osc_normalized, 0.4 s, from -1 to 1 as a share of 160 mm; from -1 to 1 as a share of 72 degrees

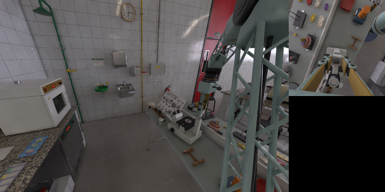R 569 -480 318, 1 0 -100, -26 97 0, 37. Base. Camera 68 180 713, 88 -30 -37, -32 -95 0

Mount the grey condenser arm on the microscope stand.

[0.001, -0.001, -0.060, 0.000, 0.003, 0.007, 0.75, 0.000, 0.000, 0.000]
